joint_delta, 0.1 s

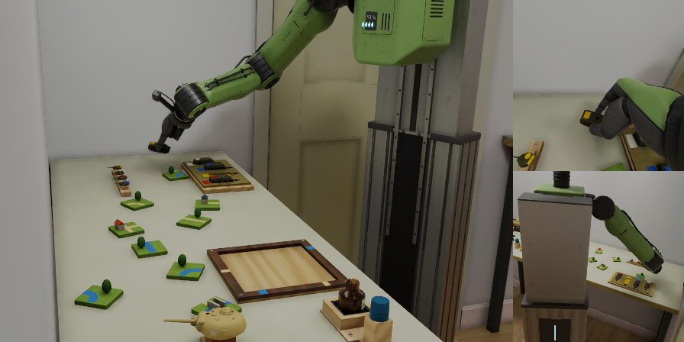R joints -15 49 102 -109 152, 291 -568 75, 22 -46 -86, -76 -64 15, 12, tips 15 29 124, 16 66 126, 7 45 63, -10 43 56. Torso joints 755. Base. Camera 1287 765 463, -69 -67 -27, -70 71 3

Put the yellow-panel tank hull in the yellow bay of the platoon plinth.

R400504619486547488t501509498i501491498m500500500r500500500
